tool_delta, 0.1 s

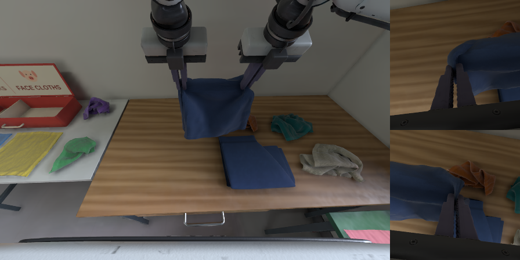R 163 224 380, -2 90 44, 100 0 4, 5. L -43 223 375, -2 90 44, 100 0 4, 7. Base. Head 0 50. Camera 1359, 0 77 64, 100 0 0

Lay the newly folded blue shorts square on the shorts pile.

R501501500500500500495 L499498500501500500501 B498500497
